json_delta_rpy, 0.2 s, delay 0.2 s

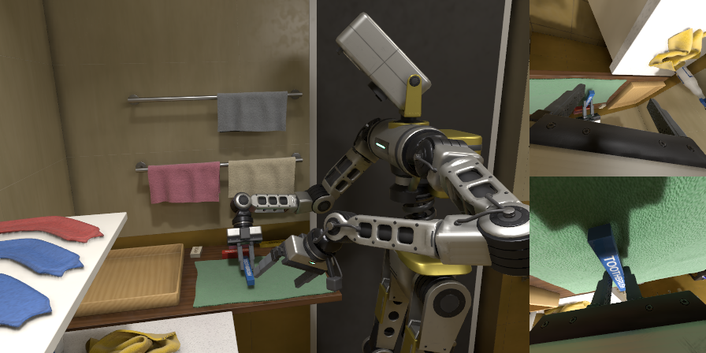R 498 -59 35, -9 57 -82, -99 -15 0, 21. L 409 239 154, 61 -38 -70, 79 41 46, 110. Base. Camera 438 1022 571, 0 -97 -23, -100 1 -3

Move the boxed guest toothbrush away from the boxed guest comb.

{"right": {"position": {"x": -0.5, "y": 1.2, "z": -4.9}, "grip": 0.14}}
